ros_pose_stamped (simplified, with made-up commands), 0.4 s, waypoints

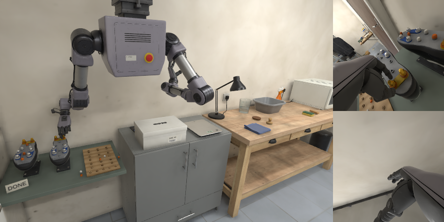R 237 -423 664, 2 -73 68, 82 40 41, 96, tips 15 -12 123, 26 105 124, 5 106 125, -16 106 122, -40 102 103. L 371 386 190, 0 0 -100, 98 -20 0, 12, tips 15 -28 124, 22 -65 126, 5 -43 74, -11 -40 66, -27 -38 60. Base. Camera -971 302 813, 83 -43 -34, -45 -89 3
right_pose: {position: {x: 0.2367, y: -0.4227, z: 0.6642}, orientation: {x: 0.349, y: 0.191, z: -0.420, w: 0.816}}
right_gripper: {position: 0.0960}
right_thumb: {thumb_x: 0.0150, thumb_y: -0.0121, thumb_z: 0.1231}
right_index: {index_x: 0.0259, index_y: 0.1054, index_z: 0.1244}
right_middle: {middle_x: 0.0050, middle_y: 0.1063, middle_z: 0.1253}
right_ring: {ring_x: -0.0161, ring_y: 0.1062, ring_z: 0.1217}
right_little: {little_x: -0.0397, little_y: 0.1020, little_z: 0.1032}
left_pose: {position: {x: 0.3713, y: 0.3862, z: 0.1901}, orientation: {x: 0.775, y: 0.631, z: 0.001, w: 0.001}}
left_gripper: {position: 0.0117}
left_thumb: {thumb_x: 0.0147, thumb_y: -0.0276, thumb_z: 0.1245}
left_index: {index_x: 0.0221, index_y: -0.0652, index_z: 0.1259}
left_middle: {middle_x: 0.0050, middle_y: -0.0434, middle_z: 0.0741}
left_ring: {ring_x: -0.0113, ring_y: -0.0401, ring_z: 0.0661}
left_little: {little_x: -0.0271, little_y: -0.0377, little_z: 0.0595}
base: {forward: 0.0000, left: 0.0000, turn_left: 0.000}

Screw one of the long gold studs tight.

right_pose: {position: {x: 0.2366, y: -0.4229, z: 0.6643}, orientation: {x: 0.354, y: 0.194, z: -0.422, w: 0.812}}
left_pose: {position: {x: 0.3713, y: 0.3862, z: 0.1904}, orientation: {x: 0.776, y: 0.630, z: 0.000, w: 0.002}}
left_gripper: {position: 0.0072}
left_thumb: {thumb_x: 0.0147, thumb_y: -0.0316, thumb_z: 0.1245}
left_index: {index_x: 0.0211, index_y: -0.0602, index_z: 0.1259}
left_middle: {middle_x: 0.0050, middle_y: -0.0435, middle_z: 0.0739}
left_ring: {ring_x: -0.0113, ring_y: -0.0400, ring_z: 0.0659}
left_little: {little_x: -0.0274, little_y: -0.0379, little_z: 0.0589}
base: {forward: -0.0001, left: -0.0004, turn_left: 0.000}
